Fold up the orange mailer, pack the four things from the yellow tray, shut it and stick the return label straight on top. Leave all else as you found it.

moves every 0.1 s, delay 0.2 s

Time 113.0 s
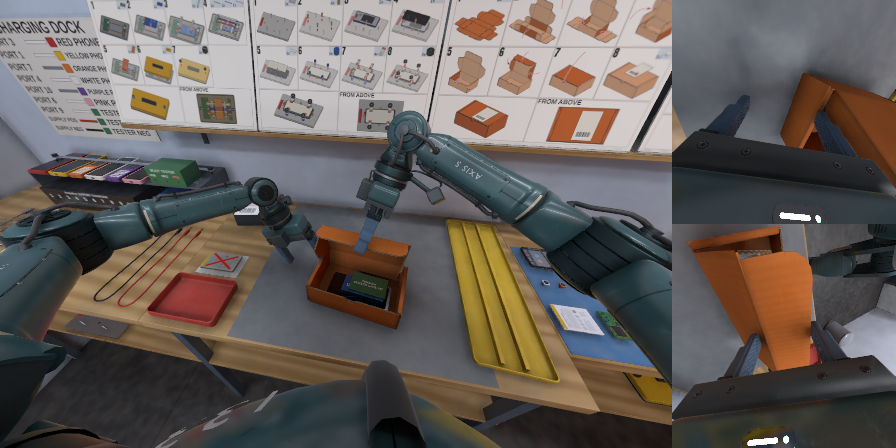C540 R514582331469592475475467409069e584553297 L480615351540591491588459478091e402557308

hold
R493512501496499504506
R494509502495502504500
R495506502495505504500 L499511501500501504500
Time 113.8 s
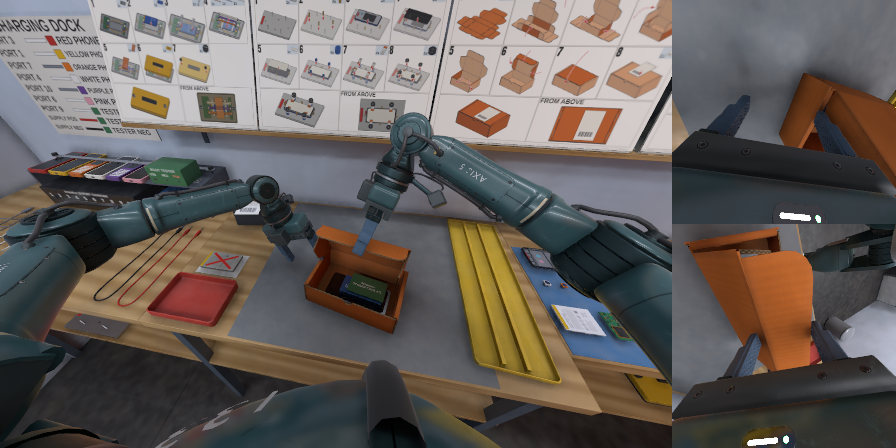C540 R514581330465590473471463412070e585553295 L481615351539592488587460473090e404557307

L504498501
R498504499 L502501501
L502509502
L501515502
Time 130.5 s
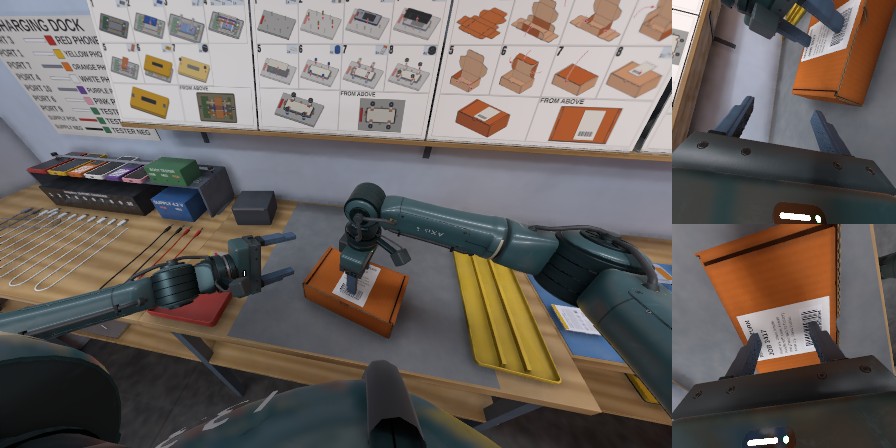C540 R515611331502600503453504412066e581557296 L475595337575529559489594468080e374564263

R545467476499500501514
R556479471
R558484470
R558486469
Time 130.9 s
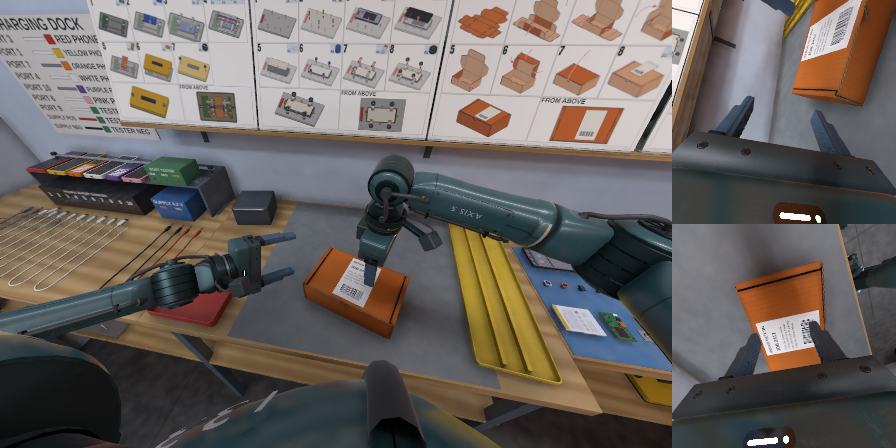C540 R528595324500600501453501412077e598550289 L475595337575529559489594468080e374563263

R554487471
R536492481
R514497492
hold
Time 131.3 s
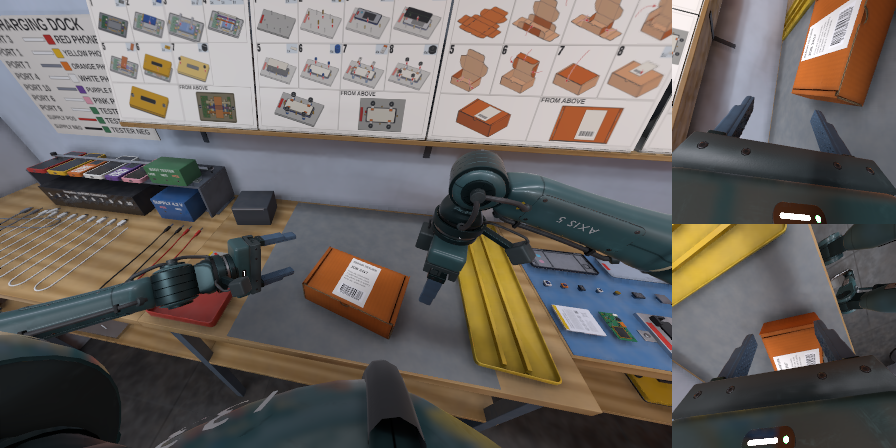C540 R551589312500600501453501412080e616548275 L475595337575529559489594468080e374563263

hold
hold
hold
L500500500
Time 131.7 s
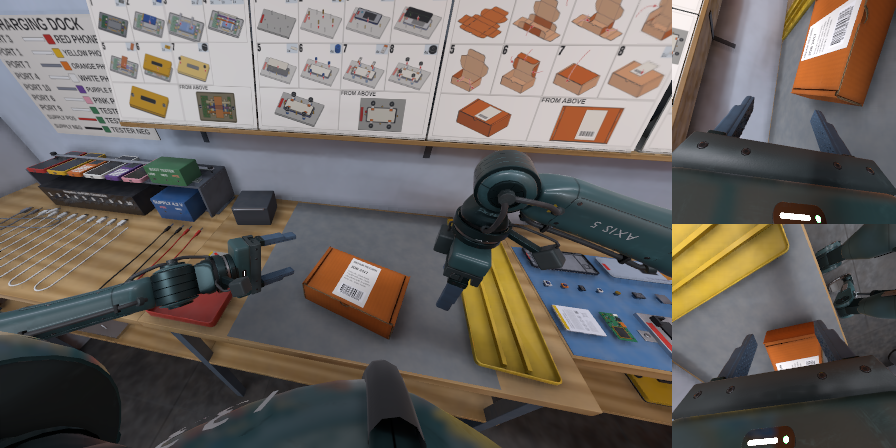C540 R552589311500600500453500412080e616548274 L475595337575529559489594468080e374563263

hold
hold
hold
hold
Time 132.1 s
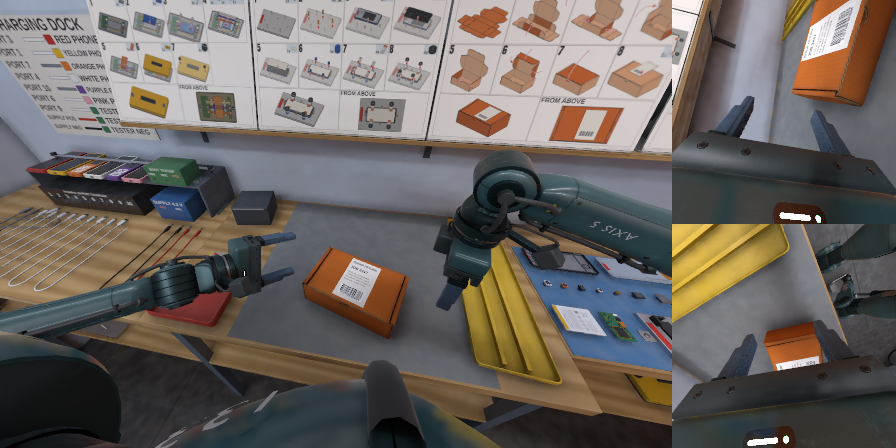C540 R552589311500600500453500412080e616548274 L475595337575529559489594468080e374563263

hold
hold
hold
hold
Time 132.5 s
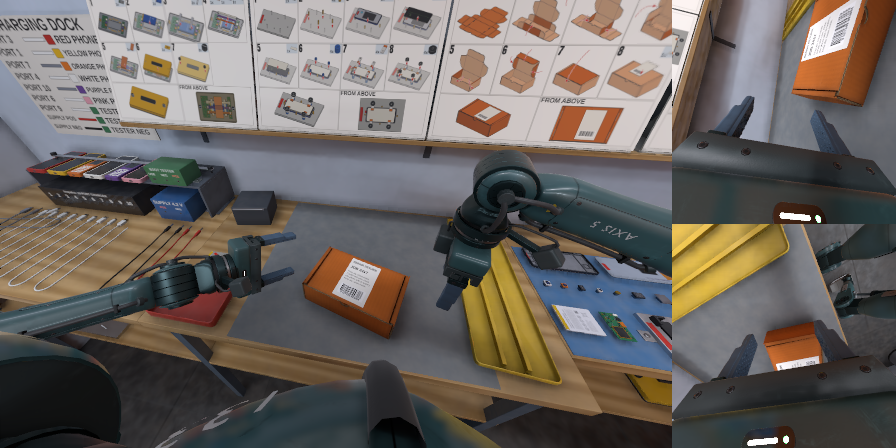C540 R552589311500600500453500412080e616548274 L475595337575529559489594468080e374563263

done
